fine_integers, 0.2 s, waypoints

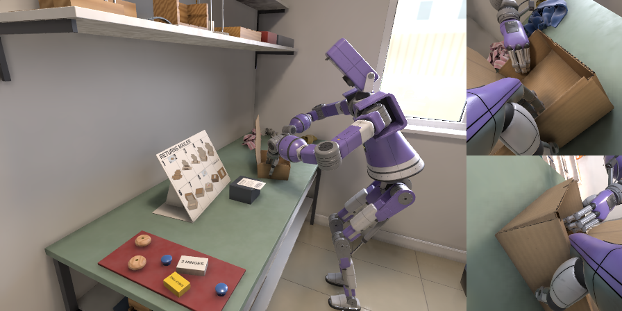R 525 -137 823, 57 4 -82, -6 100 1, 3, tips 14 38 123, 16 56 124, 5 57 124, -12 58 121. L 508 97 838, 17 1 -99, -6 100 0, 39, tips 16 -23 124, 21 -79 125, 4 -76 125, -13 -75 121. Base. Camera 431 1452 1410, 20 -92 -34, -98 -22 2
52473,-13693,82316,-706,25287,367,343,1414,3829,12299,1644,5622,12393,455,5722,12419,-1175,5806,12059,50770,9657,83830,-844,29723,138,3932,1563,-2343,12404,2079,-7907,12536,364,-7642,12544,-1266,-7463,12142,0,0,0

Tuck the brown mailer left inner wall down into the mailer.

52481,-13796,82214,-690,25207,345,0,2002,7091,10551,1928,3787,11581,432,4821,11991,-1237,5676,11996,50760,9697,83774,-857,29728,134,2129,1563,-2743,12304,2079,-7575,12433,364,-7142,12444,-1266,-7134,12141,8,-4,-3
